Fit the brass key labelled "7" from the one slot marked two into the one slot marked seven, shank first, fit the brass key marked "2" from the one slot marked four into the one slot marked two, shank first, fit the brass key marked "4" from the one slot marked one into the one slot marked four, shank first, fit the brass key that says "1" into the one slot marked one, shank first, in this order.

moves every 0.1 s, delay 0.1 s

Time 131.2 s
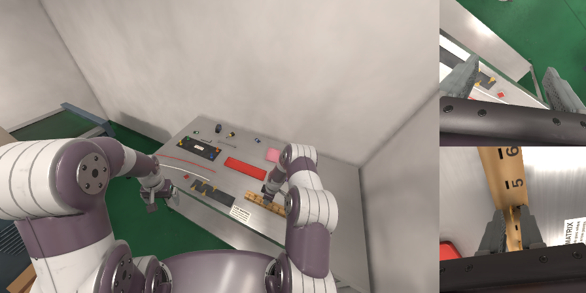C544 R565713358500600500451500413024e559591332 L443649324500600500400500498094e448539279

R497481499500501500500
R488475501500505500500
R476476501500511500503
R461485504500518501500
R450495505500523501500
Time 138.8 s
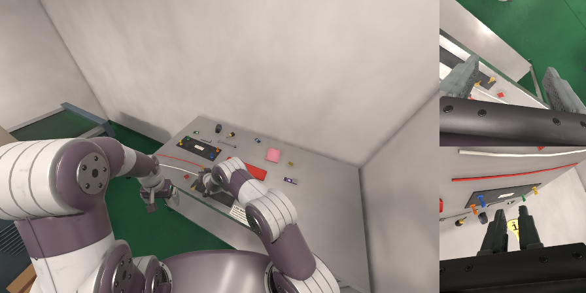C544 R477692397473551581404495471020e508599324 L443649324501600500400501498094e448539279

R532497496514492467500
R533498495513494466500
R534499494512495465500
R534499493510495465500
R534499492508495464500
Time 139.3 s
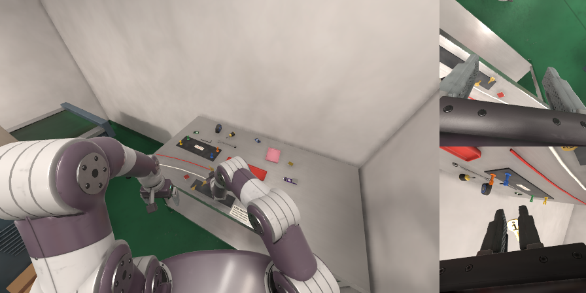C544 R494691394490544589426557464020e510599324 L443649324501600500400501498094e448539279

R534499491507496464500
R534500490506497464500
R534501488504498463500
R533501487503498463500
R532500487501499463500
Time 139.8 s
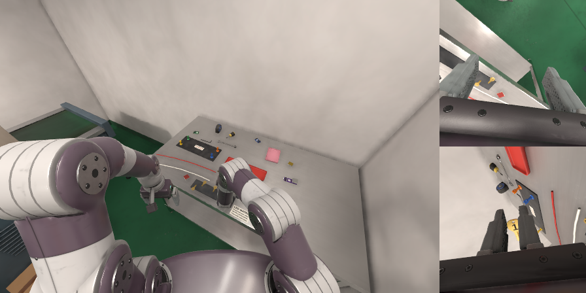C544 R510691390508537592474590466020e511602325 L443649324501600500400501498094e448539279

R532500486500499463500
R531500486499499463500
R530501485498499463500
R529501484497500463500
R528501483496501464500
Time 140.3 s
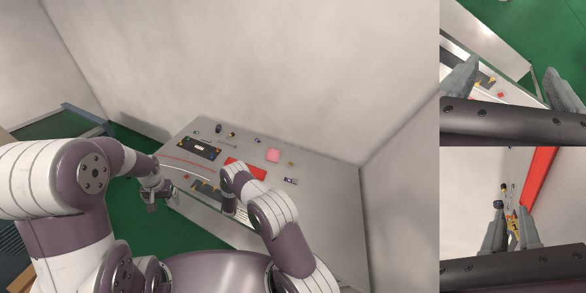C544 R525691383527527592537586464020e511607326 L443649324501600500400501498094e448539279

R527500483495501464500
R526500482494501464500
R524500482494502464500
R523501483493502465500
R519508484493502468500
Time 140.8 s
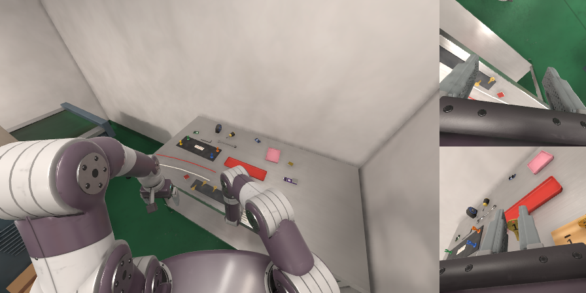C544 R539691374542515590580541456020e512615326 L443649324501600500400501498094e448539279

R516516486494502474500
R510521491497502484500
R505521496498501493500
R501513498
hold
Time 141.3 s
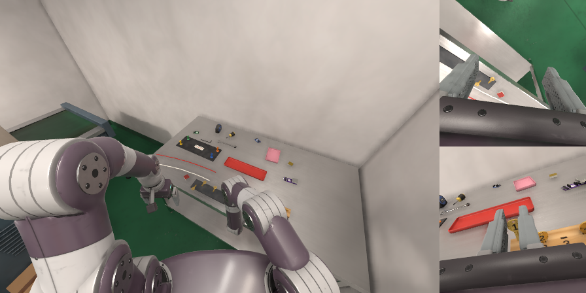C544 R544700370548507588587510452020e513629325 L443649324501600500400500498094e448539279

R500500499
hold
hold
R501501500501500500500
R501502500502500499500
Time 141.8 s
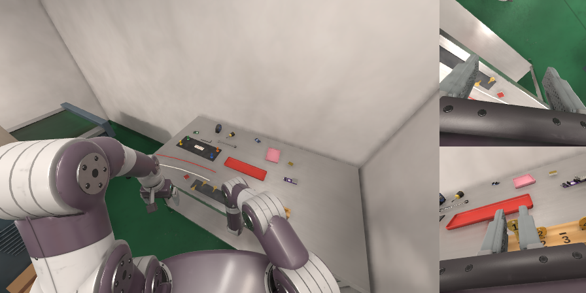C544 R544701370548507588587510452020e513629326 L443649325501600500400501498094e448539279

R501503500
R501503500
R501503501501500500500
R501503501
R502503501
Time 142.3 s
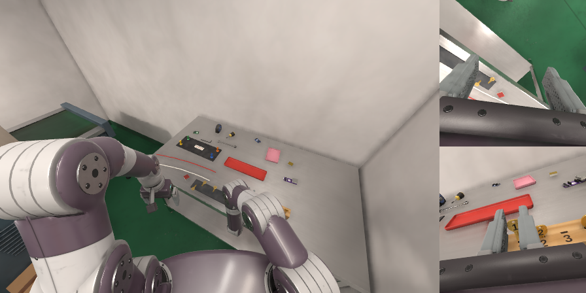C544 R545703370548504588587510452020e514632325 L443649324501600500400501498094e448539279

R502502501
R501503500
R500504499
R500504498
R500505499
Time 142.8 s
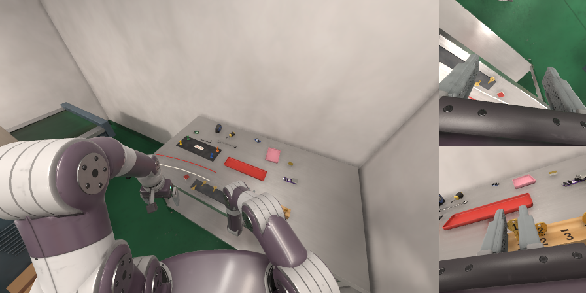C544 R545705371548504588587510452020e514634325 L443649325501600500400500498094e448539280

R500505500
R501504499
R500503498
R500503498
R500504499
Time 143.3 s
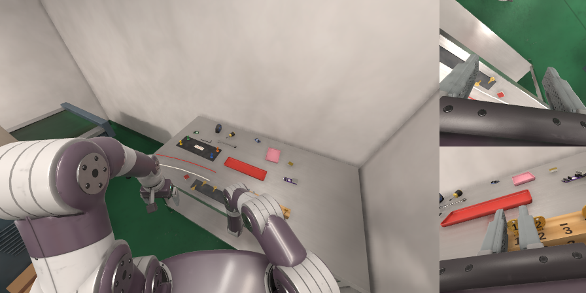C544 R545707371548504588587510452020e514637325 L443649324501600500400501498094e448539279

R501504499
hold
hold
R501501499500500500510
R500501499499500500504
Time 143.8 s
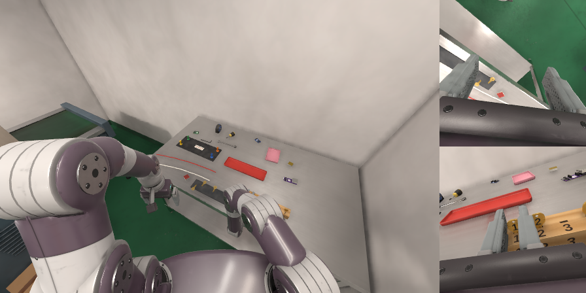C544 R545709371548504588587510452028e515638324 L443649325501600500400501498094e448539280

hold
hold
R501498499
R501496499
R501492499
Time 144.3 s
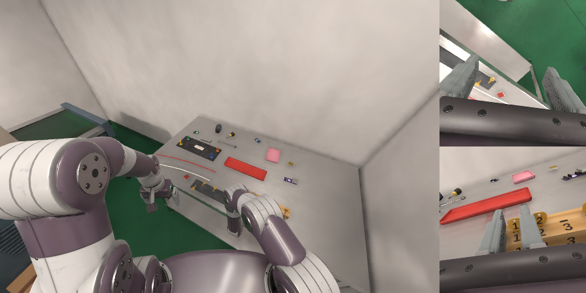C544 R545708371548505588587510452024e514637325 L443649324501600500400501498094e448539279

R500487499
R500482499501500500503
R499476497
R498471493500500500520
R493468486
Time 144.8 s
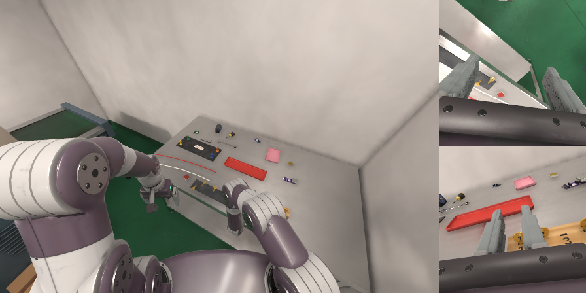C544 R544697369547505588587510452047e513627326 L443649324500600499400500498094e448539279

R489467479501500500516
R488468476e475473490 Le501500500
R488471477501501499507
R490477483
R494484488
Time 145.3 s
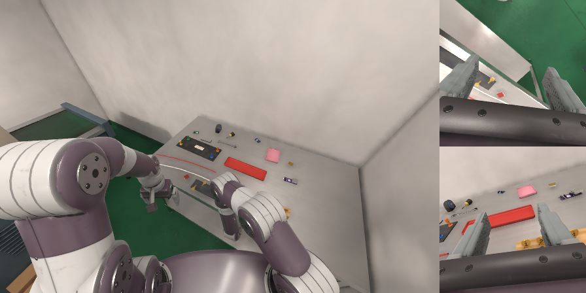C544 R539683359547505588587510452070e502614320 L443649325501600500400500498094e448539280

R498491493500500500500
hold
hold
hold
hold
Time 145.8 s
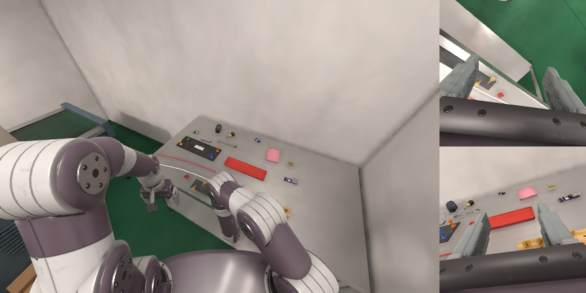C544 R538681358547505588587510452070e500612319 L443649325501600500400501498094e448539279

hold
hold
hold
hold
hold
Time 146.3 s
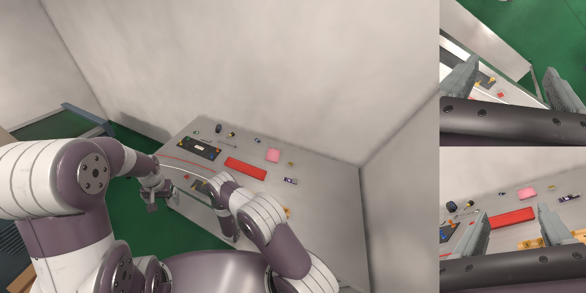C544 R538681358547505588587510452070e500612319 L443649325501600500400501498094e448539279

done
